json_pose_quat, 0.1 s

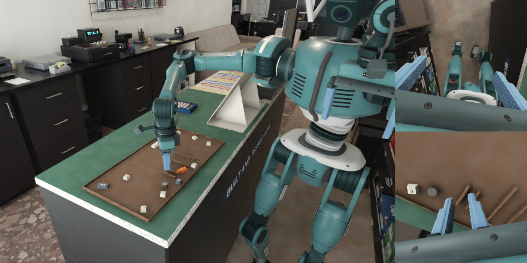R 452 -331 914, 0 -1 -100, -53 -85 1, 24. L 320 148 1202, 0 0 -100, 0 -100 0, 110. Base. Camera 911 250 1440, -64 -61 -48, -70 72 2
{"right": {"position": [0.452, -0.331, 0.914], "rotation": [0.005, 0.962, -0.274, -0.001], "gripper": 0.024}, "left": {"position": [0.320, 0.148, 1.202], "rotation": [0.000, -1.000, 0.000, 0.000], "gripper": 0.110}, "base": [0.000, 0.000, 0.000]}

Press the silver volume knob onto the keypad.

{"right": {"position": [0.485, -0.301, 0.910], "rotation": [0.000, 0.968, -0.252, 0.000]}}
